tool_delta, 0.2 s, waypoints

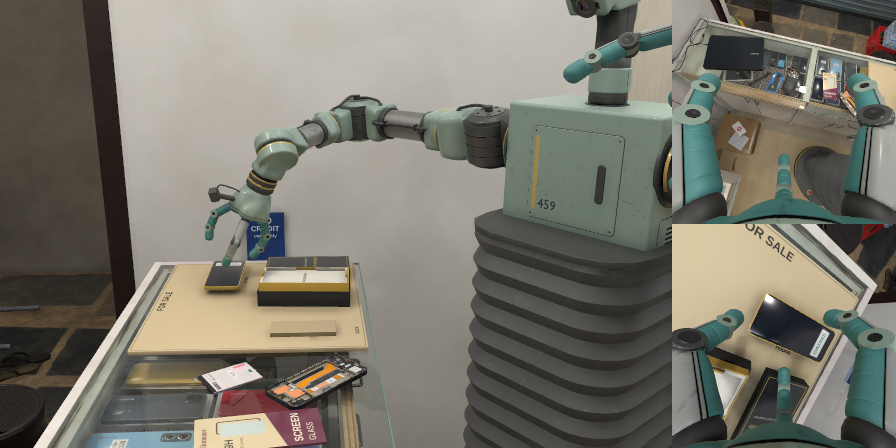R -224 457 1341, -44 90 6, -3 -8 100, 99, tips 0 -58 147, 49 28 147, -49 29 147. L 276 81 601, -75 65 -16, -53 -43 73, 142, tips 0 82 147, 71 -41 147, -71 -41 147. Base. Camera 552, 0 29 96, 100 0 0

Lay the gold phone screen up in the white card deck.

R504502505501491500501t500500500i500500500m500500500 L500499500500500500500 B500500500
